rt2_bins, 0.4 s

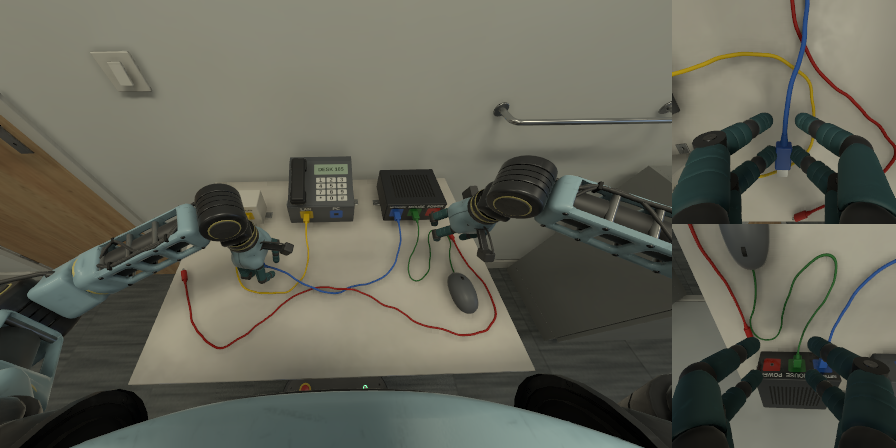R 426 -280 140, 34 -4 -94, 1 100 -4, 44, tips 19 -30 131, 19 30 131, -19 30 131, -19 -30 131. L 373 156 88, 10 -5 -99, -98 19 -10, 20, tips 19 18 131, 19 -18 131, -19 -13 130, -19 12 131. Base. Head -2 53. Camera 127 -3 571, 60 -2 -80, -3 -100 0

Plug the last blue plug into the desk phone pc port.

0 128 128 128 128 128 128 156 128 128 128 128 128 128 128 128 128 128 128 128 142 83 129 139 82 43 209 128 128 128 128 128 128 128 128 128 128 128 128 128 128 128 128 128
